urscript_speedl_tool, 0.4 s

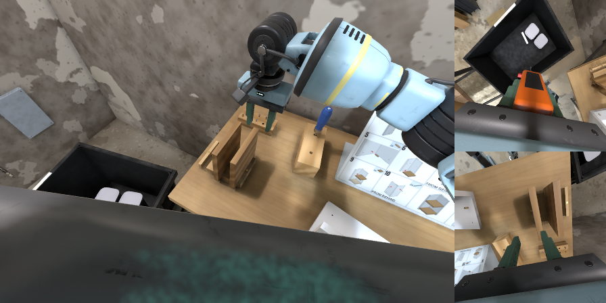R 83 384 380, 1 100 0, -87 1 50, 42. L -462 243 223, -1 100 0, 94 1 35, 42. Base. Head 9 53. Camera 626, 0 80 60, 100 0 0

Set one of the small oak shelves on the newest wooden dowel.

speedl(in_tool([0.013, 0.049, 0.138, -0.02, 0.01, 0.02]), a=5) # right
rq_move(157) # right
speedl(in_tool([0.000, 0.000, 0.000, 0.00, 0.00, 0.00]), a=5) # left
rq_move(181) # left
set_base([0.000, 0.000, 0.000])
set_head([0.00, 0.00])
